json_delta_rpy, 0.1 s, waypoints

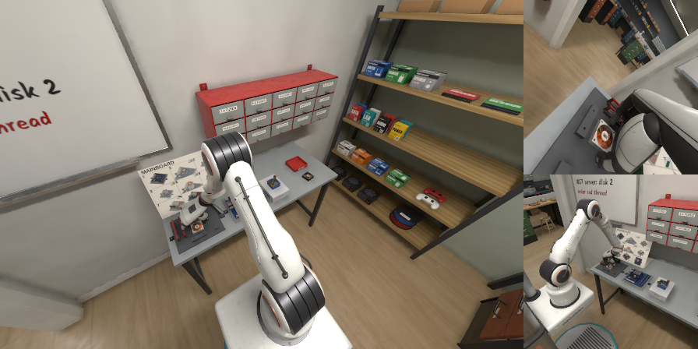R 610 161 29, 23 2 -97, 2 100 2, 42, tips 21 23 177, 21 110 178, 9 62 105, -14 57 94, -30 55 85. Base. Camera 12 114 880, 61 -38 -70, -52 -85 0

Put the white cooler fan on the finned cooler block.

{"arm": {"position": {"x": 0.8, "y": -0.1, "z": -7.1}, "rotation": {"roll": 0.0, "pitch": -0.1, "yaw": 0.0}, "thumb": {"thumb_x": 0.8, "thumb_y": -0.6, "thumb_z": 0.2}, "index": {"index_x": -0.1, "index_y": 0.2, "index_z": 0.0}, "middle": {"middle_x": 0.0, "middle_y": -0.4, "middle_z": 0.2}, "ring": {"ring_x": 0.0, "ring_y": 0.5, "ring_z": -1.3}, "little": {"little_x": 0.4, "little_y": 0.5, "little_z": -1.5}}, "base": {"forward": 0.1, "left": -0.7, "turn_left": 0.0}}
